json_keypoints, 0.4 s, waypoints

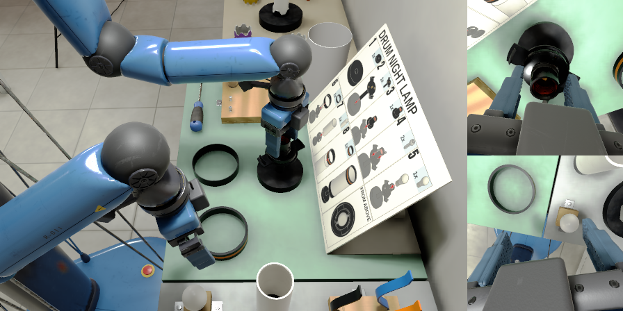R 383 -49 1003, 15 9 -98, 48 -87 0, 94. L 514 226 921, 0 0 -100, -56 -83 0, 55. Base. Camera 509 -318 1554, -12 61 -78, 99 13 -5
{"right": {"points": [365.0, -59.5, 1121.4, 355.5, 0.9, 1003.4, 410.7, -98.8, 1003.0]}, "left": {"points": [514.6, 225.2, 1041.0, 493.0, 194.5, 921.0, 535.3, 256.6, 921.0]}, "base": [0.0, 0.0, 0.000]}

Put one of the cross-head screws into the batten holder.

{"right": {"points": [364.7, -59.6, 1121.5, 355.3, 0.8, 1003.6, 410.5, -98.9, 1003.2]}, "left": {"points": [511.1, 229.0, 1079.5, 498.4, 209.8, 959.5, 523.0, 248.9, 959.5]}}
